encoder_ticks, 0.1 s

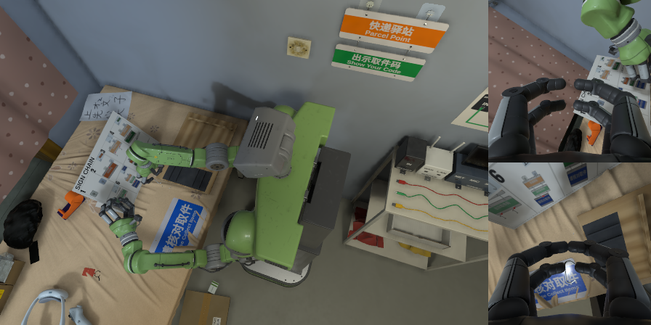R joints -23 31 55 29 127 135 -97, 629 18 162, 16 2 -99, -36 -93 -7, 0, tips 18 -8 130, 18 5 130, -18 15 131, -18 -15 131. L joints 28 -3 48 87 106 -85 8, 608 213 380, 74 -67 10, -27 -43 -86, 10, tips 18 13 130, 18 -13 130, -18 -13 130, -18 14 131. Torso joints 600. Base. Camera -41 355 1416, 20 -38 -90, -94 -33 -7
1792,2403,2674,2374,3496,3579,945,0,18,-8,130,18,5,130,-18,15,131,-18,-15,131,2369,2019,2592,3043,3251,1081,2137,10,18,13,130,18,-13,130,-18,-13,130,-18,14,131,600,0,0,2048

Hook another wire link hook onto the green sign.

1792,2396,2687,2386,3478,3601,991,0,18,-7,129,18,2,128,-18,11,129,-18,-11,129,2368,2019,2592,3043,3250,1081,2137,10,18,13,130,18,-14,130,-18,-13,130,-18,14,131,600,0,0,2048
